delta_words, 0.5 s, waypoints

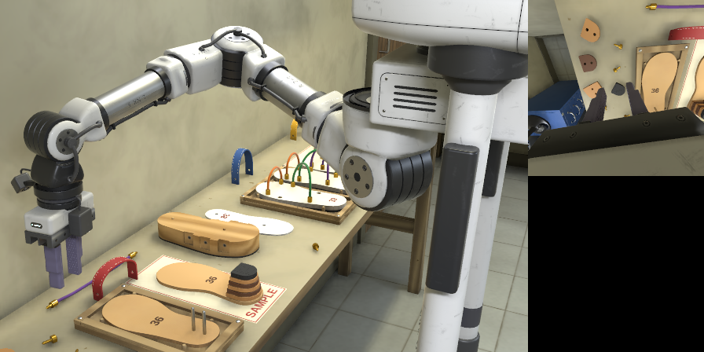R -310 498 839, -4 100 -2, 31 3 95, 36. Base. Camera 659, 0 37 93, 100 0 0

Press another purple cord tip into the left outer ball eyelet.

R left 13 down 2 away 35 tipaway 9 cw 34 tipleft 11 B500500500
